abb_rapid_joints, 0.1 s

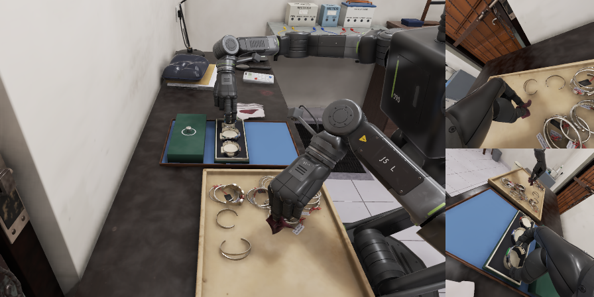R joints 87 42 -74 74 112 -77 -62, 561 -183 59, -2 0 -100, -1 100 0, 48, tips 13 14 124, 24 76 125, 6 78 125, -10 43 56, -22 42 51. L joints 64 60 -50 128 41 -105 86, 472 301 86, 5 -2 -100, -81 -59 -3, 0, tips 13 -38 125, 16 -53 126, 6 -45 63, -10 -43 56, -22 -42 51. Torso joints 184. Base. Camera 601 750 543, -2 -83 -55, -100 0 2
T_ROB_R: MoveAbsJ [86.7,41.5,-74.2,74.1,111.9,-76.7,-62.0], vmax, fine, tool0;
T_ROB_R: g_MoveTo 48.1;
T_ROB_R: Set_thumb [13.4,14.0,124.1];
T_ROB_R: Set_index [24.4,76.3,125.2];
T_ROB_R: Set_middle [5.7,77.9,125.5];
T_ROB_R: Set_ring [-10.4,43.2,55.7];
T_ROB_R: Set_little [-22.0,42.3,51.0];
T_ROB_L: MoveAbsJ [64.1,60.1,-50.4,128.3,40.8,-105.0,86.4], vmax, fine, tool0;
T_ROB_L: g_MoveTo 0.0;
T_ROB_L: Set_thumb [12.8,-38.3,125.2];
T_ROB_L: Set_index [16.4,-53.1,126.1];
T_ROB_L: Set_middle [6.4,-44.8,62.8];
T_ROB_L: Set_ring [-10.1,-43.3,55.8];
T_ROB_L: Set_little [-21.8,-41.6,51.0];
Set_torso [184.1];
Set_base [0.0,0.0,0.0];

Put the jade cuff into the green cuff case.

T_ROB_R: MoveAbsJ [86.8,41.6,-74.2,74.1,112.0,-76.7,-61.9], vmax, fine, tool0;
T_ROB_R: g_MoveTo 33.5;
T_ROB_R: Set_thumb [15.1,32.9,121.2];
T_ROB_R: Set_index [23.1,66.7,123.5];
T_ROB_R: Set_middle [6.0,68.7,123.2];
T_ROB_R: Set_ring [-10.6,43.5,55.5];
T_ROB_R: Set_little [-21.6,42.2,51.0];
T_ROB_L: MoveAbsJ [62.3,60.7,-50.7,123.9,40.3,-106.7,88.7], vmax, fine, tool0;
T_ROB_L: Set_thumb [16.8,-59.3,117.3];
T_ROB_L: Set_index [20.4,-32.6,117.4];
T_ROB_L: Set_middle [6.4,-44.8,62.7];
T_ROB_L: Set_ring [-10.3,-43.6,55.6];
T_ROB_L: Set_little [-21.4,-41.6,51.0];
Set_base [-0.2,0.2,0.0];
